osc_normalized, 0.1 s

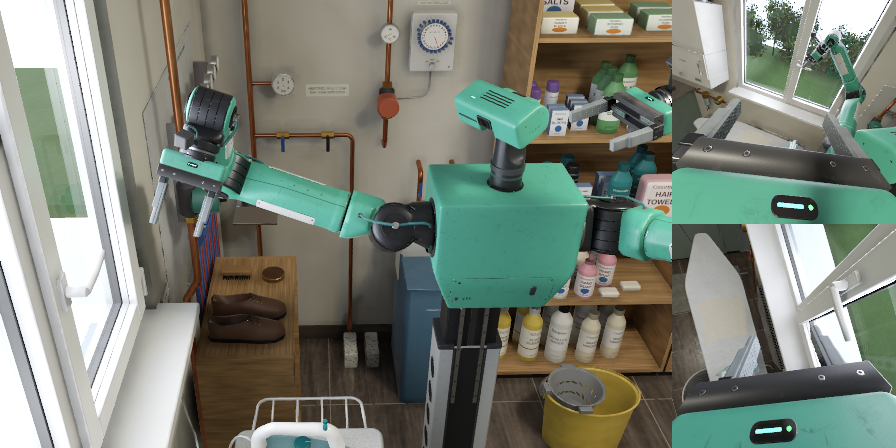R 375 -669 1653, 48 -30 -82, -11 -95 28, 68. L 313 68 1798, 28 -94 -19, -96 -29 2, 110. Camera 1468 -418 2320, -85 2 -52, 3 100 0

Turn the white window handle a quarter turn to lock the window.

[0.019, -0.083, -0.015, -0.065, 0.087, -0.042, -0.15, 0.000, 0.000, 0.000, 0.000, 0.000, 0.000, -1.00]
